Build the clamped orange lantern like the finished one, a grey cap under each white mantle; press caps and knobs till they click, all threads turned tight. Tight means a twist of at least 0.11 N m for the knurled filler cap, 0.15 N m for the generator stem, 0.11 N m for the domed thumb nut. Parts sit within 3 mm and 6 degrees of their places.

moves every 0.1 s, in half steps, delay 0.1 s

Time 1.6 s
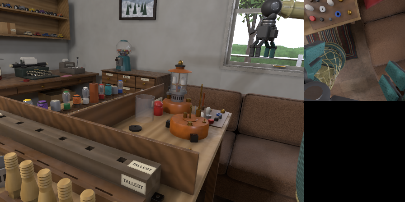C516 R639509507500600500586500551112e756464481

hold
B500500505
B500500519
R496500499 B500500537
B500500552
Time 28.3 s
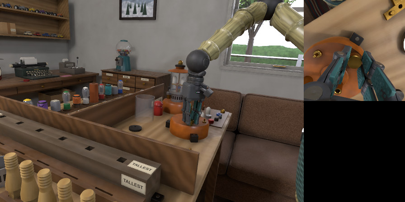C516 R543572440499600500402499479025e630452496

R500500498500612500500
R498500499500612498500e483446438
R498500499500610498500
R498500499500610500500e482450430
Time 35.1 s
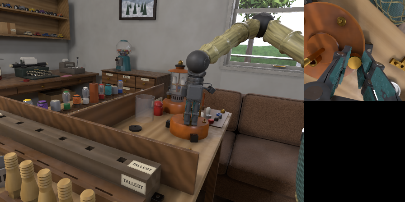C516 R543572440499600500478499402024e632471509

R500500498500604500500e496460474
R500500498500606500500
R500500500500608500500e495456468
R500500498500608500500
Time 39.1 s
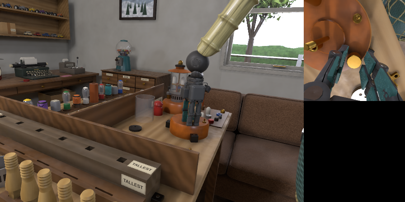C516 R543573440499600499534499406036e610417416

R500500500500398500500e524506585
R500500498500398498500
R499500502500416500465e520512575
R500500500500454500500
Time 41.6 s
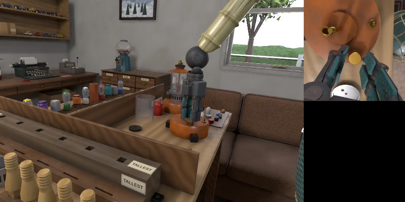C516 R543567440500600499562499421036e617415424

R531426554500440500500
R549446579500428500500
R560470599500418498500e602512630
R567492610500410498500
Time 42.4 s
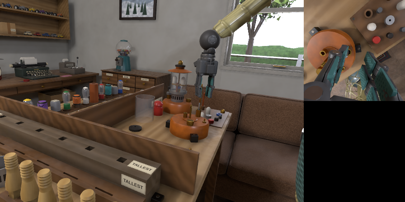C516 R563552474500600498598500521036e658420470

R560568597502408500500e568582605
R554578588502416500500e554584592
R543586570502430500500e534578576
R533588552502444500500e516568560
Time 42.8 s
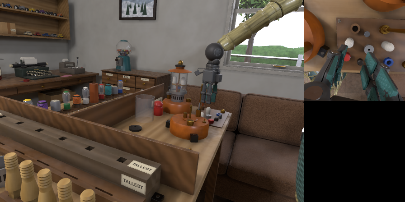C516 R576566494500600499562501578039e674438494

R519568530502462500500
R507542511502480500500
R500518500502492500500
hold
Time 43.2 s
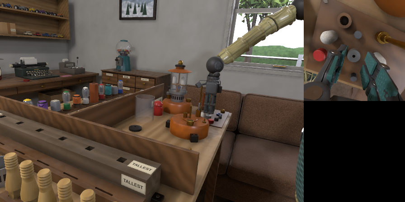C516 R581580502501600499536500593039e676448503

hold
hold
R500516498
R500532498500500498500
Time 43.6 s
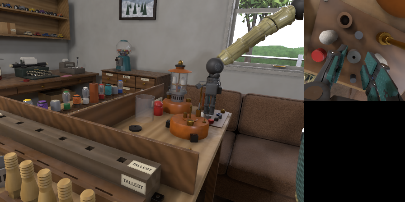C516 R581581502501600500535500594039e675448503

R501532498
R500520500
hold
hold
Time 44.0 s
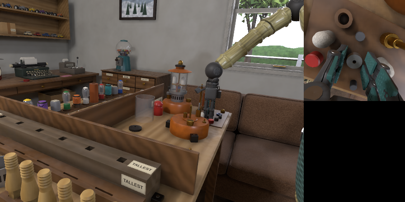C516 R581587502502600499535500594039e671450504

R500500500500500500461
hold
hold
hold
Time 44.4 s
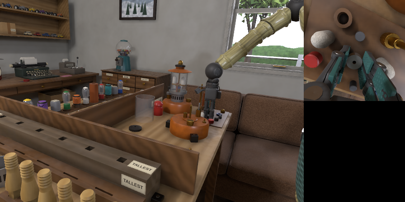C516 R581587502502600499535500594027e671450504

hold
hold
R500472498500496500500e520496497
R497444497500490500500e535490492
R493426487500482500500e536482485
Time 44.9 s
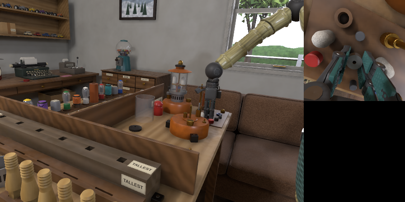C516 R581585502502600499534500594027e672450504

R484420475500476500500e525480484
R468422452500468500500e506478482
R453426433500460500500e486478483
R444432421500454500500e469480483
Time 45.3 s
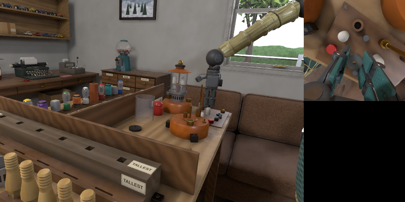C516 R577569497501600500517500599027e678445500

R443438417500454500500e463482484
R443446417498458500500
R444458419498462500500
R453478431498472500500
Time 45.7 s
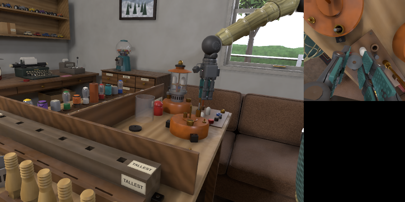C516 R566555479501600501484499599027e670441496

R465498449498482500500e458500496
R481514472498488500500
R491524490498492500500
R497516495
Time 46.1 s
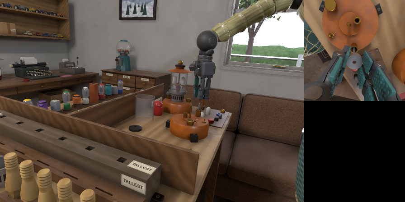C516 R558553468501600501468500595027e660439494

hold
hold
R500500500
hold
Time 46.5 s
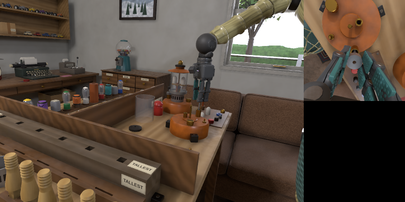C516 R558555467501600500467500594027e659440494

R500500500
R500502500
R500508500502500500500
R498514500
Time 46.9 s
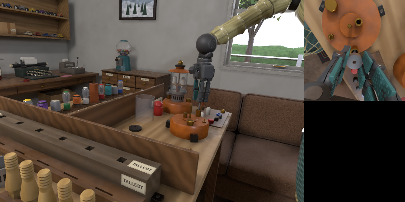C516 R558556467501600500467500594027e659440494

R498514500
R500520500
R502530500
R500534500e485512508
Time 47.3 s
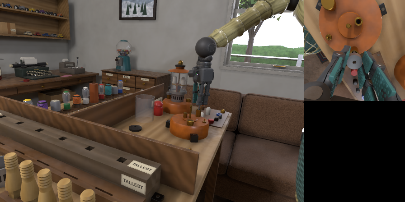C516 R558560468501600501467500594027e657440494

R500530500e488512509
R500526500e487510507
R500524498e486508503
R500524498e488506503
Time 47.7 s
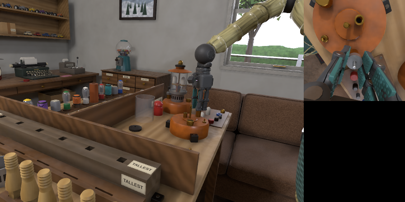C516 R558566468501600501467500594027e654443496

R500524500e488506503
R500520500e491506504
hold
R500514500
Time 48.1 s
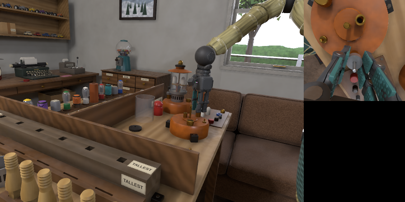C516 R558568467501600501466499594027e652443496

R500500500
R500496500
R500494500
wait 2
R500494500500502500511
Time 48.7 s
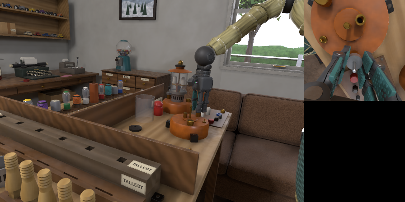C516 R558568467501600501466500594027e653443496

hold
hold
hold
hold
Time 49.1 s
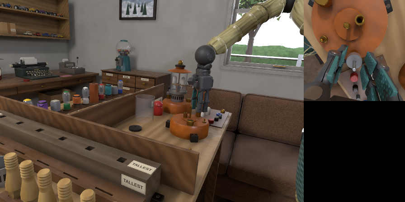C516 R558567468501600501467500594038e653443496

hold
R502472500500506500500
R507444504500516500500e534480488
R524428515500534500500e557472482
R539434528500552500500e570466475
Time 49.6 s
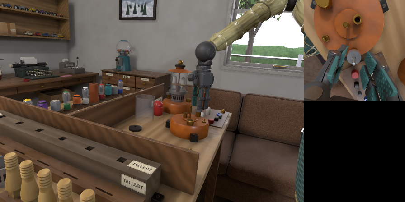C516 R558561468501600501472500596038e657440494

R550464538500562500500e566470476
R557502540500566500500e551480482
R557548540500576500500e523482484
R550580538500586500500e490484482
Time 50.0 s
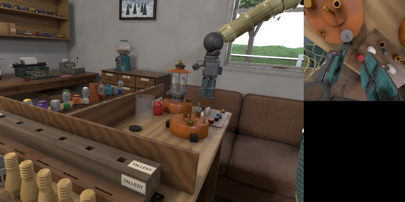C516 R569554475501600500515500599038e670435490

R540598530500584498500e459486483
R528598522502574500500e439492484
R517576512502550500500
R509546504500526500500
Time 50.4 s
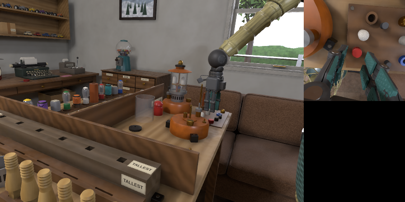C516 R577573482501600499569500573038e664432487

R502520501500510500500
R500506500
R500500498502500500500
hold
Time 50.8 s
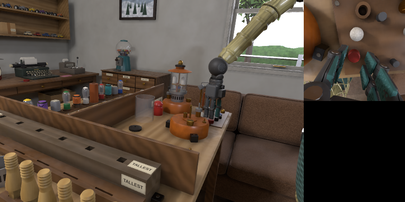C516 R579580483501600499577500564038e659433487

hold
R498518499
R500534498498500500500
R500534498
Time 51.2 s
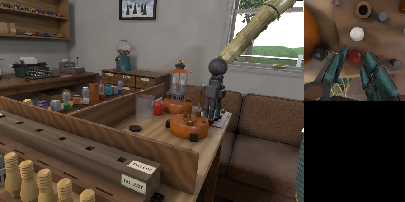C516 R579581483501600499577499564038e657432486

R500522500
R500510500
hold
hold
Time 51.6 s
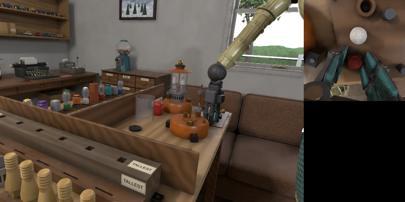C516 R579586482501600499577500564038e653434487

R500500500500500500462
hold
hold
hold
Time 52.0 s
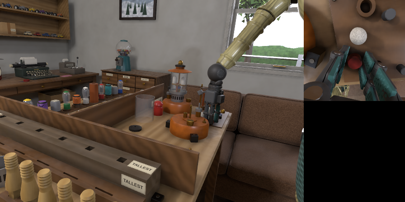C516 R579587483501600499577500564025e653434487

hold
hold
R503476493500496500500e524494498
R504452483500492500500e541484490
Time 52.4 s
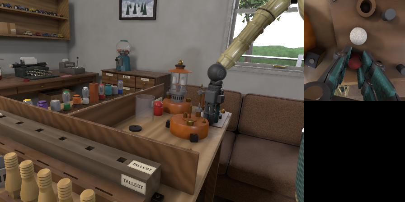C516 R579586482501600499577500564024e653435488

R504436454500486500500e542474478
R497434427500478500500e530470470
R481438412500472500500e511472469
R467444405500468500500e492480473
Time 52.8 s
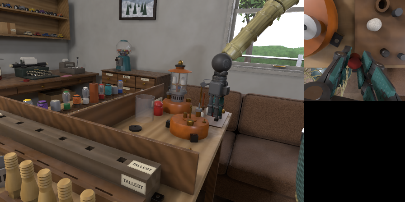C516 R579573471501600499568500573024e661429483

R449454407500468500500e468488479
R435464417498470500500e451496485
R432482436498476499500e440506491
R439502457498482500500e439512496
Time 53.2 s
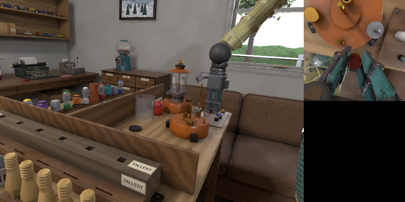C516 R567563453501600500550499587024e655425477

R460516477498488500500e453514503
R479522490e466512506
R493516497500498502500
hold
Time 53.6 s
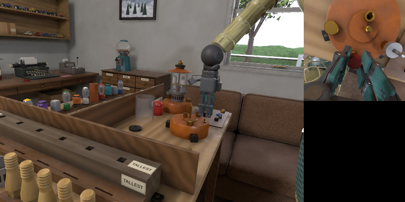C516 R560567448501600499543500590024e644428477

hold
hold
R500506500498500499500
R500510500
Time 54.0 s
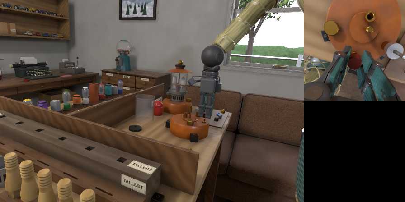C516 R560567448501600500543500590024e644428476

R498512500
R500514500
R500518498
R500522500
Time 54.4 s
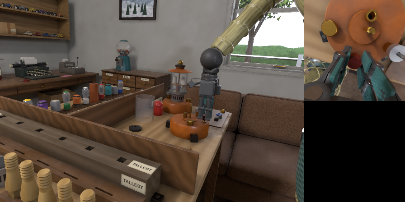C516 R560570448501600499543500590024e642429477

R500522500
R500520500
hold
hold
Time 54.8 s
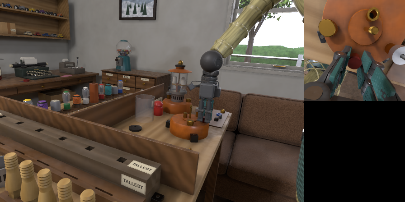C516 R560572448501600499543500590024e639429477

R500508500
R500498500
R500496500
hold
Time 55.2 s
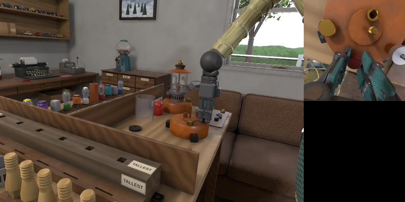C516 R560572448501600499543500590024e640429477

hold
R500496498500500500511
hold
hold
R500500500
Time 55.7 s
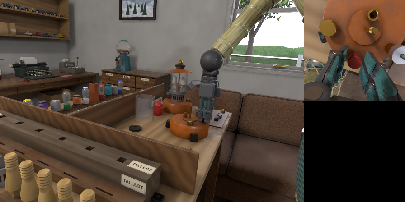C516 R560571448501600499543500590035e640429476

hold
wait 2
R500472502e524498505
R503448505e547492507
R518444523e560492513
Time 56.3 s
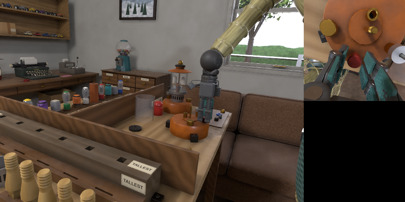C516 R560570449502600499543500590035e642429477

R531458544500498500500e571500522
R548484575500484500500e584520544
R561504595500466500493e597540563
R566518599500438500500e599562580
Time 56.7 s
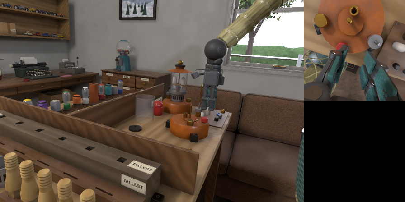C516 R566561458501600499539500592035e658429483

R563526592502412500500e595576582
R554532582502402500500e588582576
R550536573502402500500e579582564
R545548570502404500500e569580556
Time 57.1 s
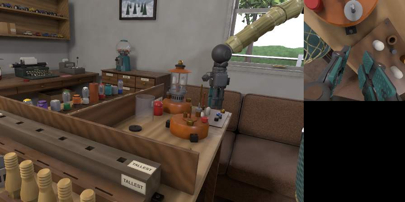C516 R579566478501600499482501598028e679445500

R541558562502412500500e554576547
R526554541502436500500e531556534
R510542518502464500500
R500522502502484500500
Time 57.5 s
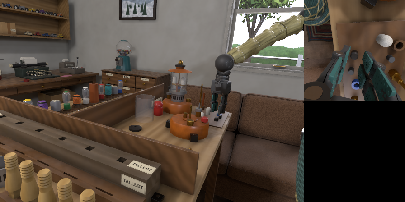C516 R588577491500600500429500570028e691461510

hold
hold
hold
R500518500
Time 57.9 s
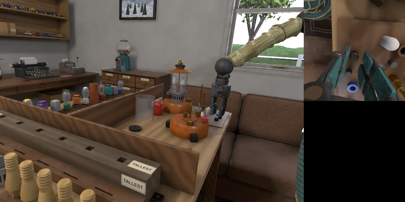C516 R588580491500600500424500565028e690462511

R500536498
R500536500
R500524500
hold
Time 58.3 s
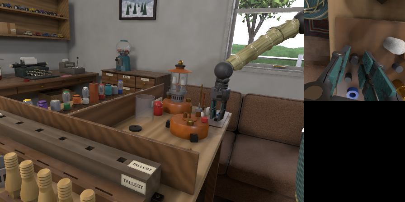C516 R588585491501600500424500565028e687463512

R500502498
R500500500502500501472
R500500500
R500498498500500500500
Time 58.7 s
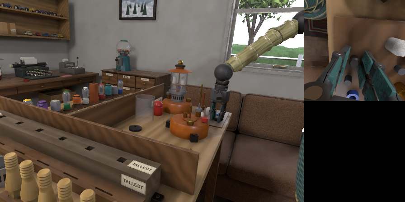C516 R588587491500600501424499565027e687463512

hold
hold
hold
R495472497500504500500e509494496
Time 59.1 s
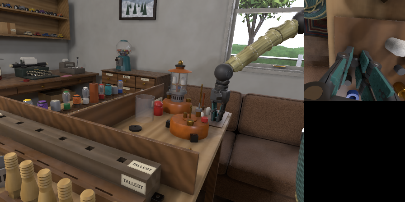C516 R588587491500600501424499565017e687463512

R486442491500508500500e511480487
R467420473500516500500e488460476
R444412456500524500500e460446468
R430414447500530498500e440438463
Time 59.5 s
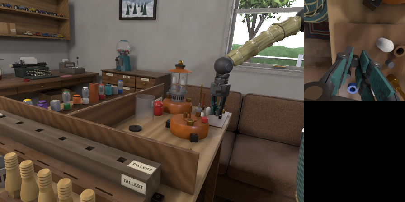C516 R585576488500600501429499570017e687459510

R425420442498532500500e433440458
R422426440498532500500e430442455
R425436442500530500500e428450457
R435456450500522500500
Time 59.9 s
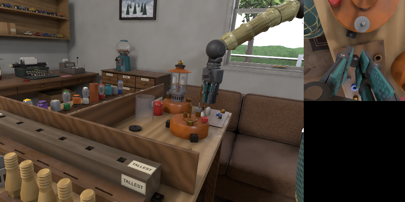C516 R569559477501600501446500584017e673445500

R450480460498514500500
R470504476499508502500
R485518489499506502500
R497516497
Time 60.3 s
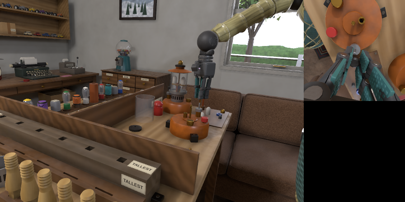C516 R558553468501600501457500590017e661440494

R500506500500500500500
hold
hold
R500504500
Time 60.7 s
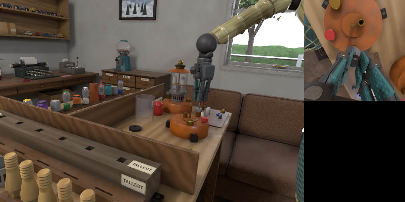C516 R558555467501600500458500591017e659440494

R500510500502500500500
R500514498
R498514499
R500518500
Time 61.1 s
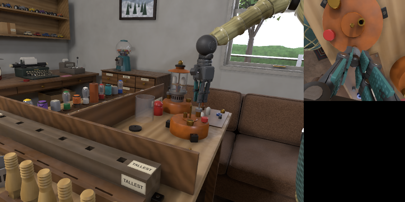C516 R558557467501600501458499591017e658440494

R500522500
R500522500e490512509
R500520500
hold
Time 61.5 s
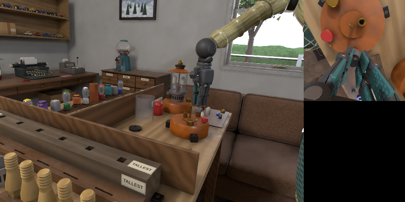C516 R558560467501600502458499591017e656441495

R500518500
R500510500
R500502500
R500500500
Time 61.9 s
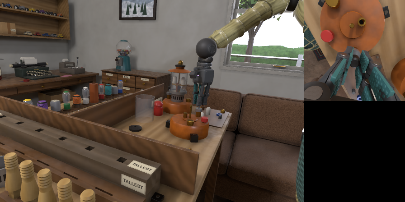C516 R558560467501600501458499591017e657441495

hold
hold
R500500500500500500511
hold
hold
